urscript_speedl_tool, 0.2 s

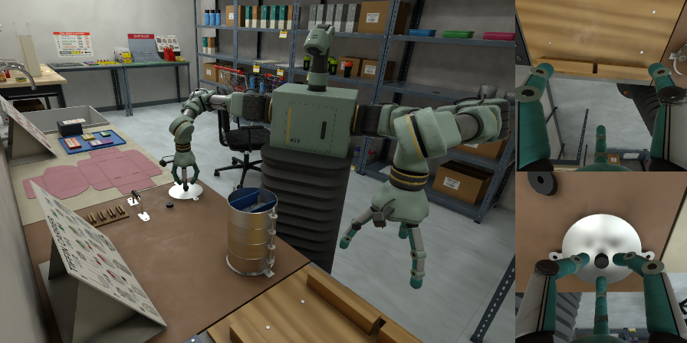R -276 606 1122, 0 100 0, -17 0 99, 40, tips 0 -28 147, 24 14 146, -24 14 146. L 268 389 470, 0 100 0, -97 0 26, 142, tips 0 81 147, 70 -40 146, -70 -41 146. Base. Camera 1499, 2 43 90, 100 -4 0

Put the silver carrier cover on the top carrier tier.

speedl(in_tool([-0.001, 0.004, 0.038, 0.00, 0.00, 0.00]), a=5) # right
rq_move(183) # right
set_thumb([0.000, 0.000, 0.000]) # right
set_index([0.000, 0.000, 0.000]) # right
set_middle([0.000, 0.000, 0.000]) # right
speedl(in_tool([0.000, 0.000, 0.000, 0.00, 0.00, 0.00]), a=5) # left
rq_move(1) # left
set_thumb([0.000, 0.000, 0.000]) # left
set_index([0.000, 0.000, 0.000]) # left
set_middle([0.000, 0.000, 0.000]) # left
set_base([0.000, 0.000, 0.00])
